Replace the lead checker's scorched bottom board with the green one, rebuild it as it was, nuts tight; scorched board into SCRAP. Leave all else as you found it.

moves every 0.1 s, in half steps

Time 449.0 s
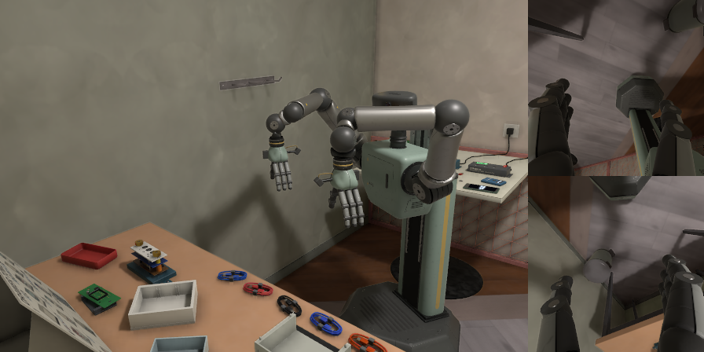C518 R507625617500600500530500405126t500425645i523574647m500574647r477574647e556554676 L554625530501600500470500595126t500576645i523426647m500426647r477426647e630553526

R501498502 L501498502
L501496502
R501492504e497494499 L503490501e496494501
R503484503e497486499 L503484503e496486500
R503476503e497480499 L501476504e496478500
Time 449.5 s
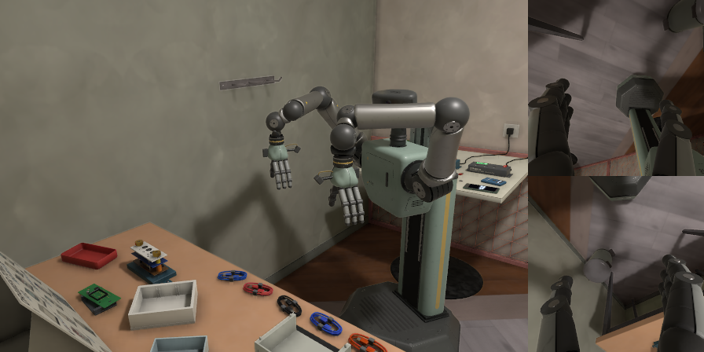C518 R507623617500600500530500405126t500425645i523574647m500574647r477574647e556552676 L554623530501600501470500595126t500576645i523426647m500426647r477426647e630551526

R501472502e497474497 L501470502e496472500
R501466502e497468497 L501464502e496466500
R501458502e499462496 L501460502e496460501
R501450504e500458496 L501452504e495456504
R503446503e503456492 L503444503e497454508
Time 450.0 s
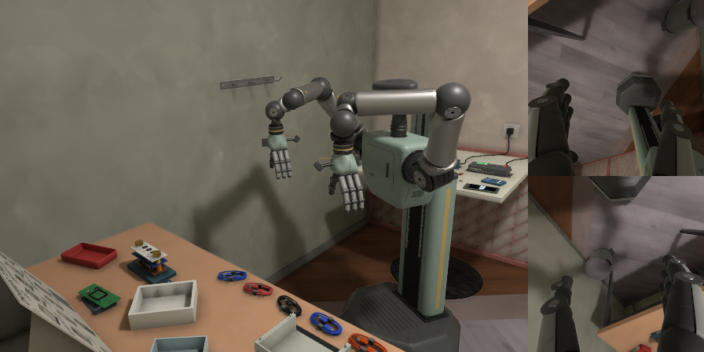C518 R507612617500600500530500405126t500425645i523574647m500574647r477574647e557542676 L554612530501600501470500595126t500576645i523426647m500426647r477426647e630541526

R503452503e503458492 L503448503e496456506
R501458502e500460496 L501456502e494458502
R501458502e499460496 L501458502e494458500
R501458502e497460497 L501458502e496458500
R503454501e499460496 L501454504e496456501
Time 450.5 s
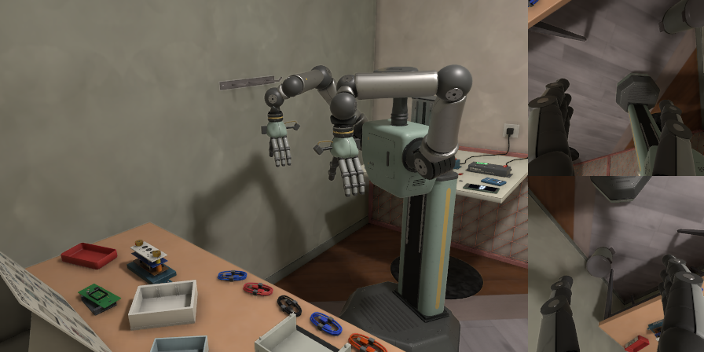C518 R506600617500600500530500405126t500425645i523574647m500574647r477574647e557530676 L554600529501600501470500595126t500576645i523426647m500426647r477426647e630529527

R503456503e497460497 L503456503e496458500
R501456504e499460496 L503456503e496458500
R501456504e499460496 L501456502e494460502
R501456502e499460496 L501456502e494458502
R501456502e499460496 L501456504e494458502
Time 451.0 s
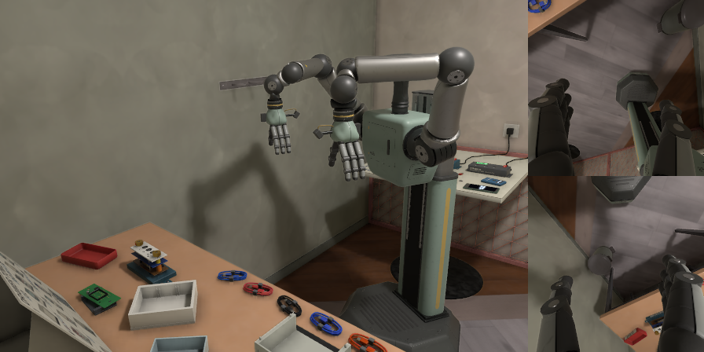C518 R506588617500600500530500405126t500425645i523574647m500574647r477574647e557519676 L554588529501600501470500595126t500576645i523426647m500426647r477426647e630518527

R501458504e499460496 L501456504e496458500
R503460503e497460499 L501458504e496460500
R503456503e499460496 L503456501e496458501
R501456502e499460496 L503456501e494458502
R501456502e499460496 L501454504e494458502
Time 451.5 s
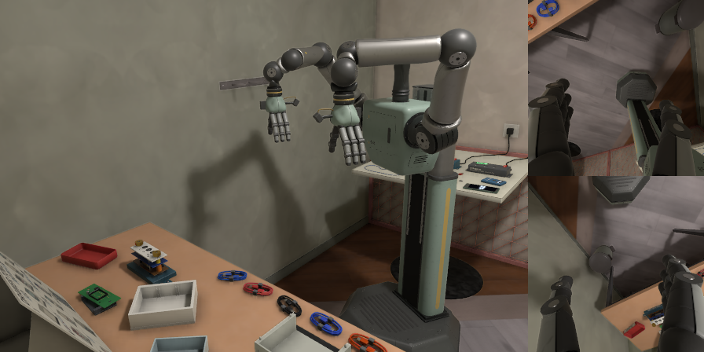C518 R506576617500600500530500405126t500425645i523574647m500574647r477574647e557507676 L554576529501600501470500595126t500576645i523426647m500426647r477426647e630506527

R503458503e497462497 L501458504e494460500
R503460503e497462497 L501460504e496460500
R501456504e499460496 L501456504e496458500
R501454504e499460496 L503454501e494458502
R501458504e499460496 L503456501e494458502
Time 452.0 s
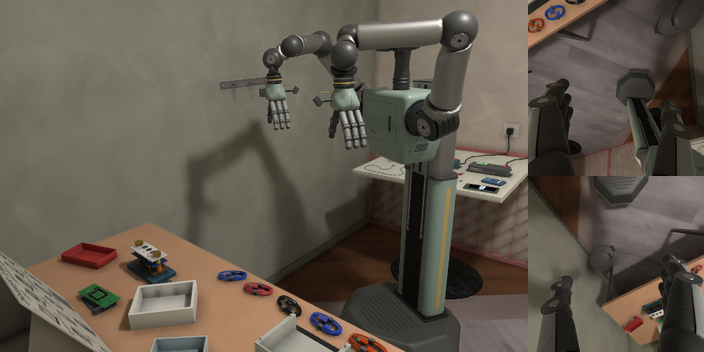C518 R507565617500600500530500405126t500425645i523574647m500574647r477574647e557496676 L554565529501600501470500595126t500576645i523426647m500426647r477426647e630495527

R501458504e499460496 L501458504e494458502
R501458504e499462496 L501458504e494460500
R503456501e499462496 L501456504e494460500
R503460501e499462496 L501458504e494460500
R501462504e497462497 L503460503e496460500
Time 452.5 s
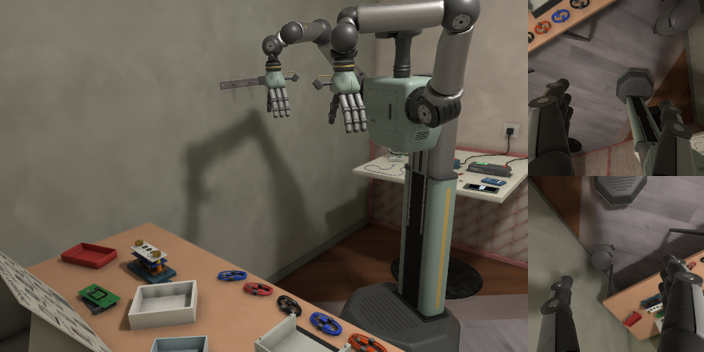C518 R507554616500600500530500405126t500425645i523574647m500574647r477574647e557484676 L554554530501600501470500595126t500576645i523426647m500426647r477426647e630483527

R501460504e497462497 L503458503e496460500
R503454503e499460496 L501454502e494458502
R503456503e499462496 L501456502e494458502
R501458504e499462496 L501458504e494460502
R501460504e499462496 L501458504e494460500
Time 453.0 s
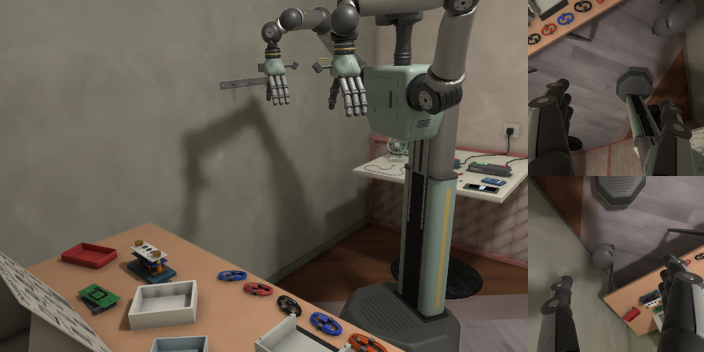C518 R507542617500600500530500405126t500425645i523574647m500574647r477574647e557473676 L554542529501600501470500595126t500576645i523426647m500426647r477426647e630472527

R501460504e497462497 L501460504e494460500
R501464504e493462498 L503464503e494462496
R503472503e492468501 L503472503e495466493
R503480503e493478498 L501478504e495476498
R501486502e497488497 L501484502e494486500
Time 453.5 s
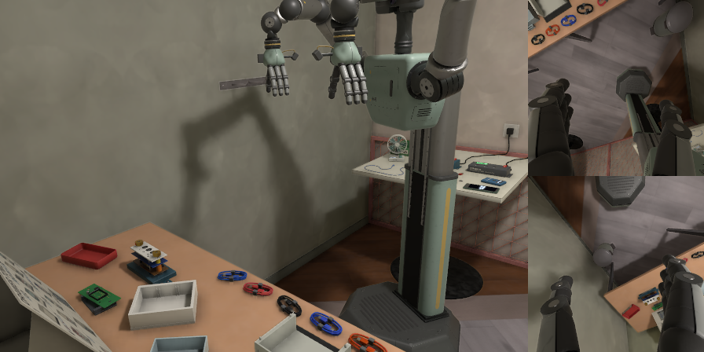C518 R507535617500600500530500405126t500425645i523574647m500574647r477574647e556464677 L554535529501600501470500595126t500576645i523426647m500426647r477426647e630463526

R501492502
hold
L503496503
hold
hold
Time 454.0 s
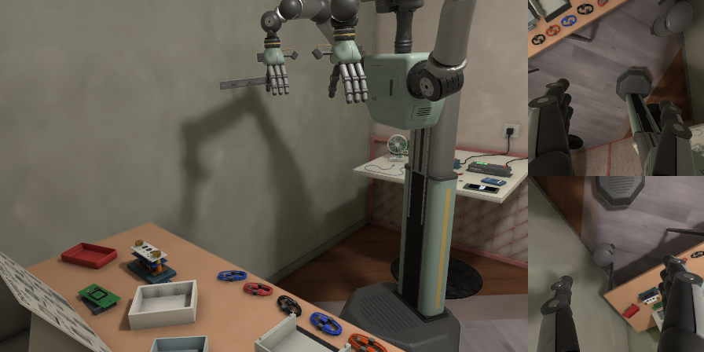C518 R506534616500600500530500405126t500425645i523574647m500574647r477574647e556463676 L554534529501600501470500595126t500576645i523426647m500426647r477426647e630462526

hold
hold
L504496500498498501500
L507494495499496503500
L511492489499496503500
L516490485499494503500
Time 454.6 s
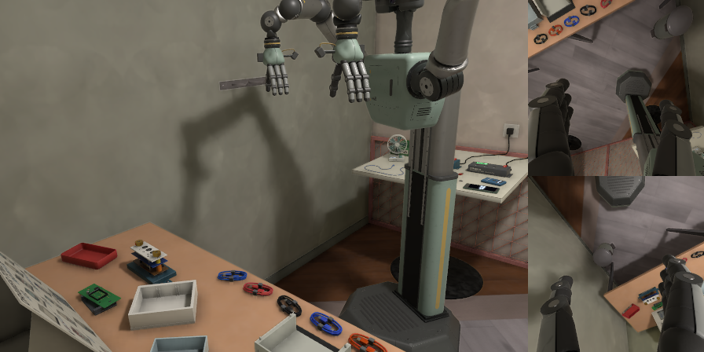C518 R506534616500600500530500405126t500425645i523574647m500574647r477574647e556463676 L556534527500600500468500595126t500576645i523426647m500426647r477426647e632462525

L519488482500490504500e520498501
L521486477500490504500e526498501
L526486473498488505500e529500497
L530486471498486507500e534502493
L531486469498484507500e538504494
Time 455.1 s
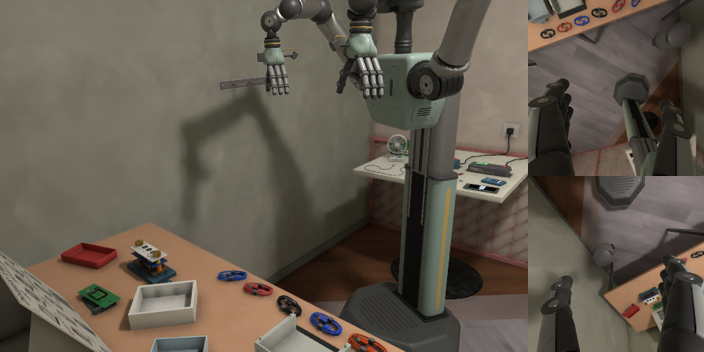C518 R506534616500600500530500405126t500425645i523574647m500574647r477574647e556463676 L562530519494600499457498590126t500576645i523426647m500426647r477426647e641463524

L536486465500484506500e540504493
L540488465501482508500e547508493
L542490465501482508500e550512491
L545494466502480510500e550514491
L545496466504480509500e552518491
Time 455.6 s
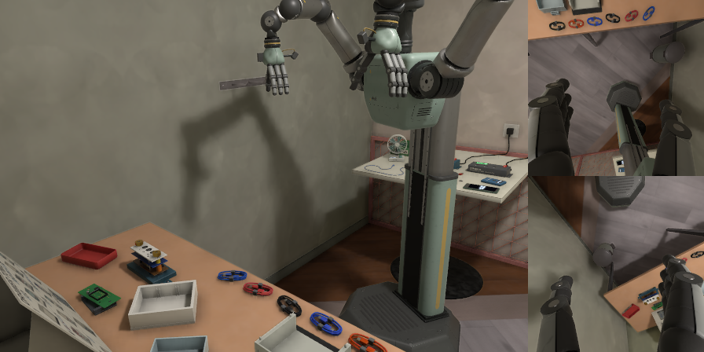C518 R506534616500600500530500405126t500425645i523574647m500574647r477574647e556463676 L571528510487599499443494582126t500576645i523426647m500426647r477426647e656466522

L547500467505480509500e553522488
L548506469506480510500e555528487
L548510473506480510500e557534487
L546514476508482510500e553538486
L543520479511482511500e552542484
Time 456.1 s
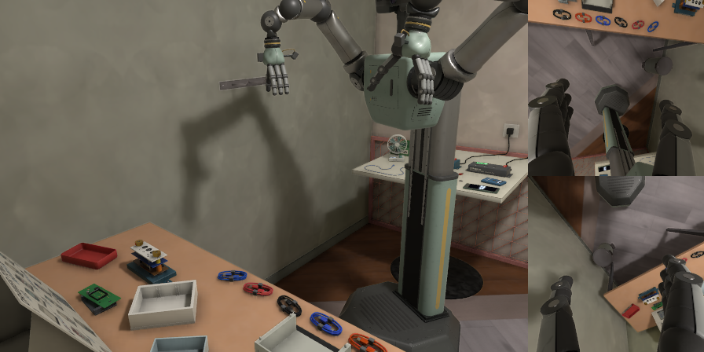C518 R507534616500600500530500405126t500425645i523574647m500574647r477574647e556463676 L585531500476597503430481568126t500576645i523426647m500426647r477426647e672475518

L539526485511482511500e549546483
L532528490512484510500e545550483
L526532496512486510500e540554482
L522536502514488509500
L516538507514488509500
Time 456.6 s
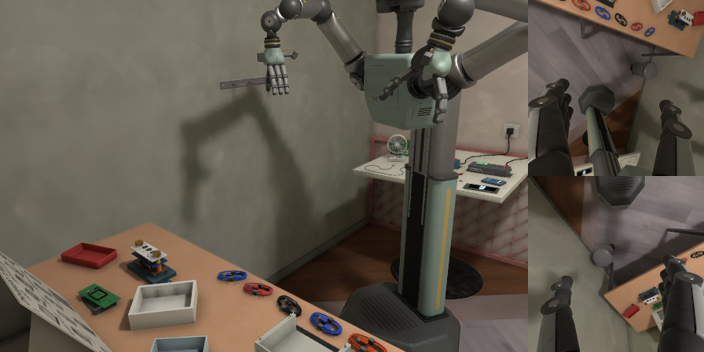C518 R507534616500600500530500405126t500425645i523574647m500574647r477574647e556463676 L592541498465593511424465554126t500576645i523426647m500426647r477426647e685490513

L507540512516490509500
L498544518518492508500e513568473
L492546524519490505500e503572469
L484546530520490503500e494570468
L477548535524490501500e483568468
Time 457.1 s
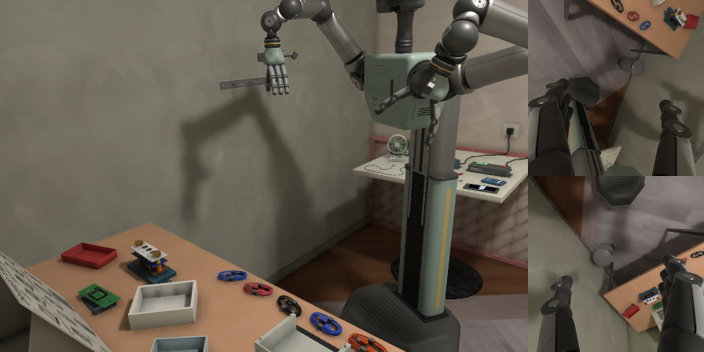C518 R507534616500600500530500405126t500425645i523574647m500574647r477574647e556463676 L589553503458588524421452539126t500576645i523426647m500426647r477426647e689508506

L470550539527488498500e474570465
L464548546526488494500e461562466
L462546551524488491500e453556467
L461542556523488487500e447546469
L460538558521490483500e438538468
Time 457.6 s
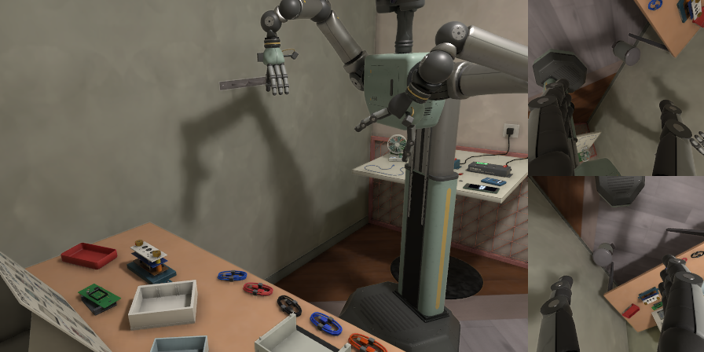C518 R506534616500600500530500405126t500425645i523574647m500574647r477574647e556463676 L579567516462583540414452517126t500576645i523426647m500426647r477426647e679524498

L461534560519492482500e435530469
L462528557512492482500e432520475
L467524558508492482500
L472520556505492479500
Re499502492 L478518549501492480500e432494485
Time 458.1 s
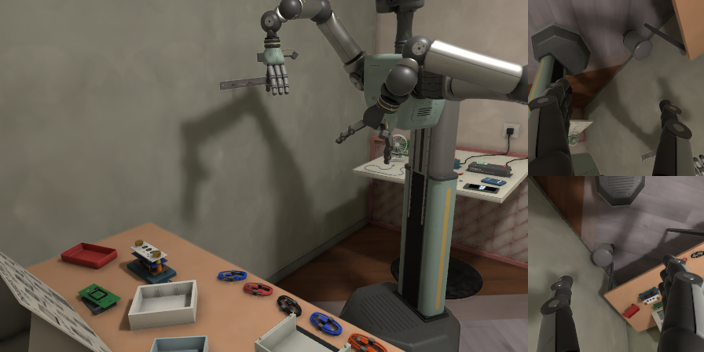C518 R506534616500600500530500405126t500425645i523574647m500574647r477574647e556463676 L570574531474585546406468507126t500576645i523426647m500426647r477426647e661529491

L480516544497492480500e436484490
L481514539494490479500e433474494
L487512533490490480500e440472495
L492510523489490483500e449468500
L496508517487490483500e452462503
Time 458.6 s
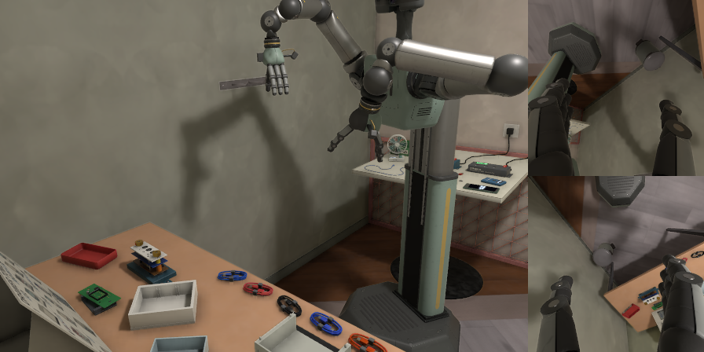C518 R506534616500600500530500405126t500425645i523574647m500574647r477574647e556463676 L566578538487592538401486500126t500576645i523426647m500426647r477426647e646523490

L498504511485488484500e455462505
L500502504483486485500e460458507
L500502500482486488500e467456508
L502500495483486489500e472458511
L503498490484486491500e476460511
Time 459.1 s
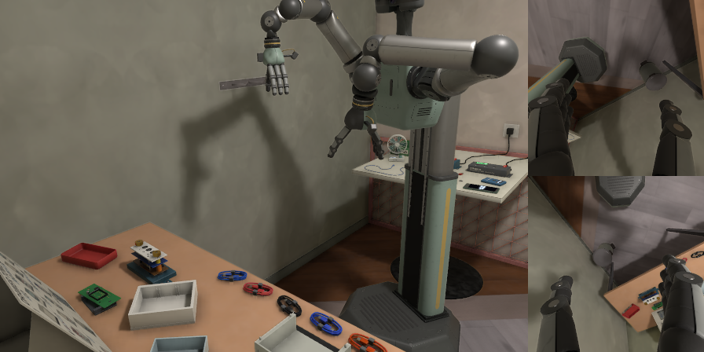C518 R506534616500600500530500405126t500425645i523574647m500574647r477574647e556463676 L566580538495597522401497488126t500576645i523426647m500426647r477426647e637512492

L504496488482486492500e479460512
L506496487483486494500e483462513
L508494486485488495500e488464513
L508494486488488496500e492468512
L506494487488490496500e489474511
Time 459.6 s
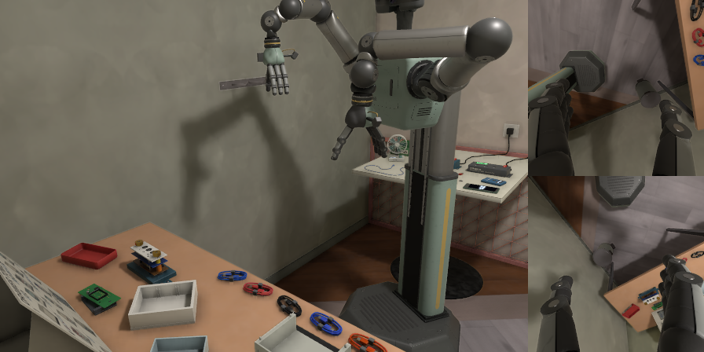C518 R506534616500600500530500405126t500425645i523574647m500574647r477574647e556463676 L567579533498600508403500476126t500576645i523426647m500426647r477426647e634502495

L504494488489490498500e489478511
L505494490490492497500e491478510
L506494493493494498500e493482509
L504494494493494498500
hold
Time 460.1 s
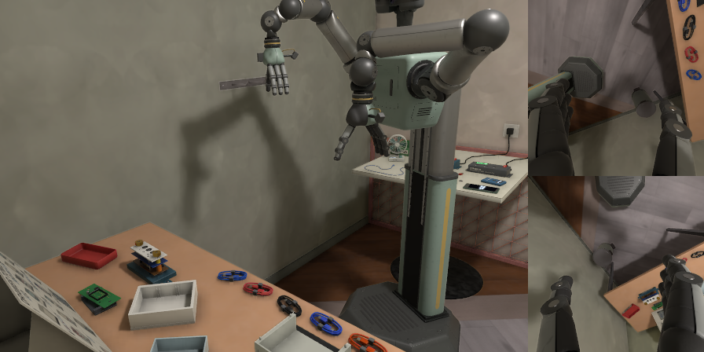C518 R506534616500600500530500405126t500425645i523574647m500574647r477574647e556463676 L568578530500600500405500470126t500576645i523426647m500426647r477426647e633497497

hold
hold
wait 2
L504496505
hold
L502496506
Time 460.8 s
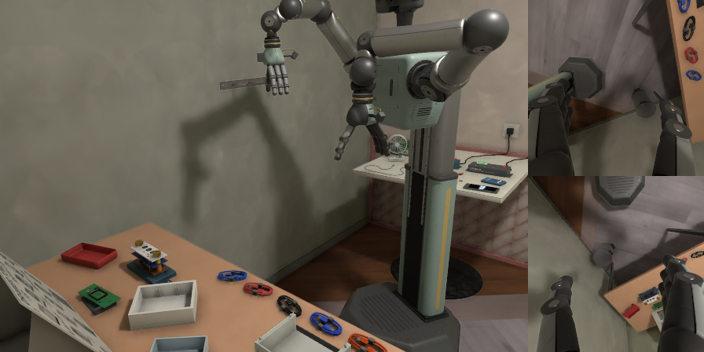C518 R506534616500600500530500405126t500425645i523574647m500574647r477574647e556463676 L568578530500600500405500470126t500576645i523426647m500426647r477426647e633497497

hold
hold
hold
B502501501
B507502502
B512504504
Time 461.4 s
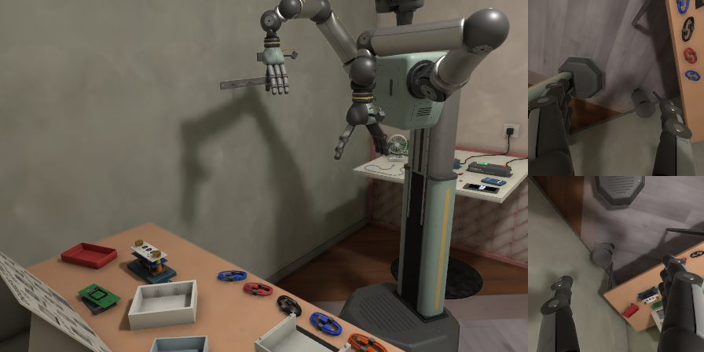C518 R506534615499600500531500405126t500425645i523574647m500574647r477574647e555463675 L567577529500600500405500469126t500576645i523426647m500426647r477426647e632497497

B517505506
B522507508
B527508510
B531510512
B535511513
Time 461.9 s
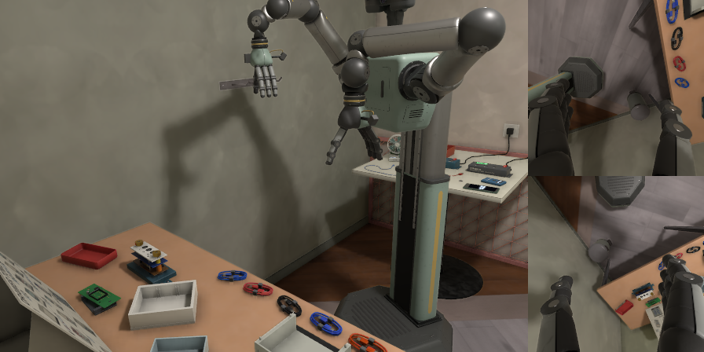C518 R494534601500600500534500406126t500425645i523574647m500574647r477574647e543463665 L559577518500600500406500466126t500576645i523426647m500426647r477426647e626497489

B539512514
B543513516
B547515517
B549516518
B552517519
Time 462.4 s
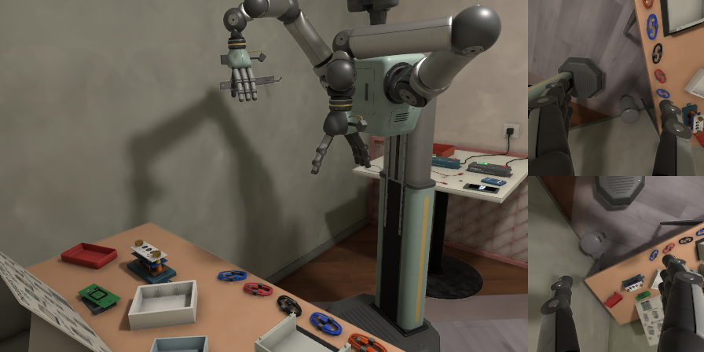C518 R477534580500600500539500408126t500425645i523574647m500574647r477574647e521463644 L547577500500600500408500461126t500576645i523426647m500426647r477426647e614497473

B553517520
B554518520
R505496507 B557519521
B556518520
B558518521
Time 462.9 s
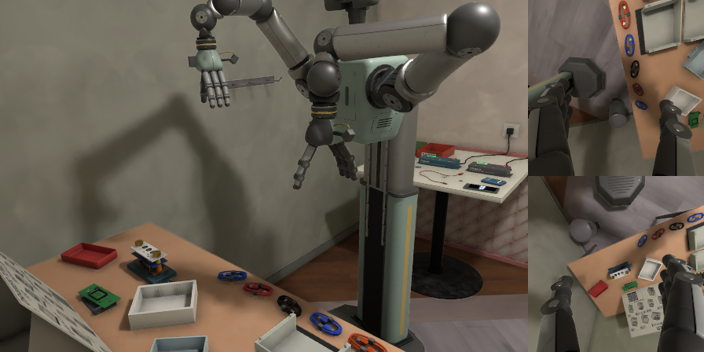C518 R457534548500600500546500411126t500425645i523574647m500574647r477574647e495463616 L533577474500600500411500454126t500576645i523426647m500426647r477426647e602497453

B557518521
B557519521
B555518521
B555518520
B552517519
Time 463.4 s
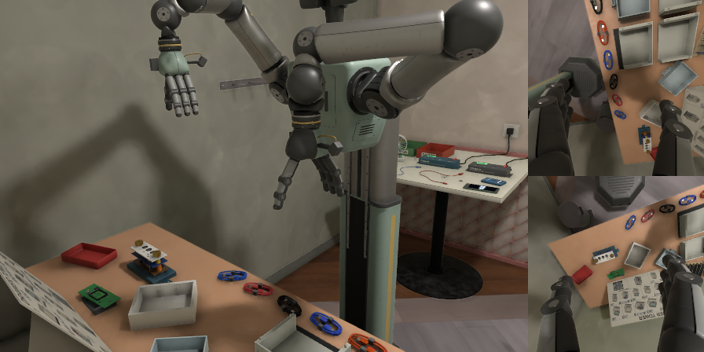C518 R437534511500600500554500416126t500425645i523574647m500574647r477574647e472463585 L519578443500600500416500446126t500576645i523426647m500426647r477426647e591497431

B550516518
B547515518
B544514517
B541513515
B537511513
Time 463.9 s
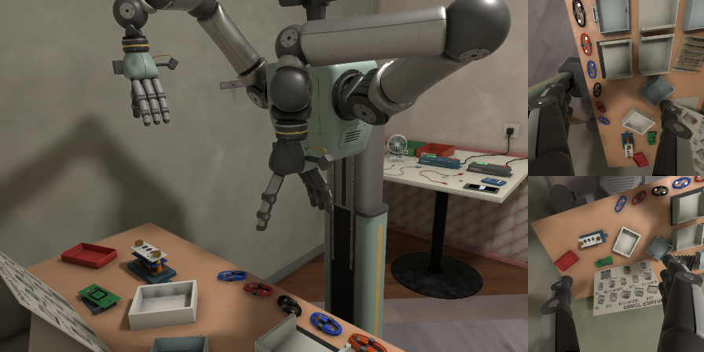C518 R425534484500600500559500419126t500425645i523574647m500574647r477574647e454463559 L510578421500600500419500441126t500576645i523426647m500426647r477426647e583497413

B534511512
B529509511
B523507509
B518506507
B515505505
